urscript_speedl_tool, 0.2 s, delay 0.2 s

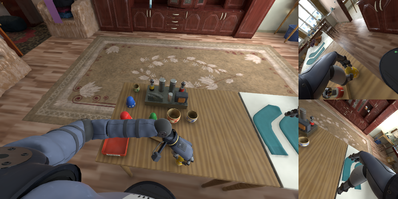R 508 389 199, 0 100 0, 29 0 96, 96, tips 15 -12 123, 21 106 124, 4 106 125, -13 107 122, -28 104 102. L 147 626 161, 5 100 -2, -90 6 44, 19, tips 15 -30 124, 24 -63 125, 5 -64 124, -10 -43 56, -22 -41 51. Base. Head 17 50. Camera 683, 0 77 64, 100 0 0

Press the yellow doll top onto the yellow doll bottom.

speedl(in_tool([0.000, 0.000, 0.000, 0.00, 0.00, 0.00]), a=5) # right
rq_move(0) # right
set_thumb([0.000, 0.000, 0.000]) # right
set_index([0.000, 0.000, 0.000]) # right
set_middle([0.000, 0.000, 0.000]) # right
set_ring([0.000, 0.000, 0.000]) # right
set_little([0.000, 0.000, 0.000]) # right
speedl(in_tool([-0.002, -0.005, -0.104, 0.00, 0.00, 0.00]), a=5) # left
rq_move(245) # left
set_thumb([-0.004, 0.010, 0.005]) # left
set_index([0.000, 0.000, 0.000]) # left
set_middle([0.000, 0.000, 0.000]) # left
set_ring([0.000, 0.000, 0.000]) # left
set_little([0.000, 0.000, 0.000]) # left
set_base([0.000, 0.000, 0.00])
set_head([0.00, 0.00])
